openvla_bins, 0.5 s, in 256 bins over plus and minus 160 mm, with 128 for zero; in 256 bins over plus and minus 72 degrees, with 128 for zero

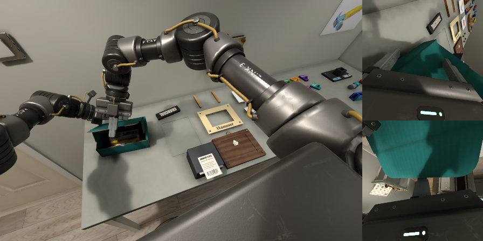R -245 46 563, -20 95 22, 96 14 24, 0. L -287 -9 741, 72 20 66, 68 -2 -73, 110. Base. Head -26 52. Camera 669, 0 -62 -78

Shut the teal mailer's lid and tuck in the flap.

126 137 142 135 127 129 1 128 128 128 128 128 128 255 128 128 128 128 128
